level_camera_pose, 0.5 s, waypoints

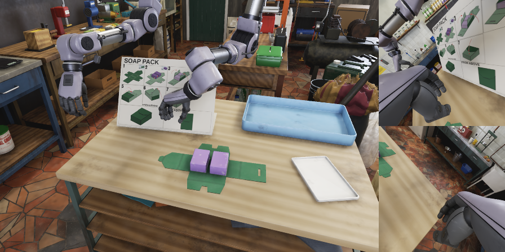R -391 448 854, 2 97 26, -5 26 -96, 28, tips 15 26 125, 22 68 125, 5 68 125, -13 69 122, -33 70 110. L -56 473 824, -15 99 2, 83 14 -55, 27, tips 15 -26 124, 22 -68 125, 5 -68 126, -13 -69 122, -33 -70 110. Base. Camera 1467, -1 53 85, 100 1 0
R402612463502597526495526404028t500500500i500500500m500500500r500500500l500500500 L486618456485599502583514445027t500500500i500500500m500500500r500500500l500500500 B500500500

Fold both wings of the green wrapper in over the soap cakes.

R402612463501597525495525403027t501500500 L486618456485599502583514445028 B513480591
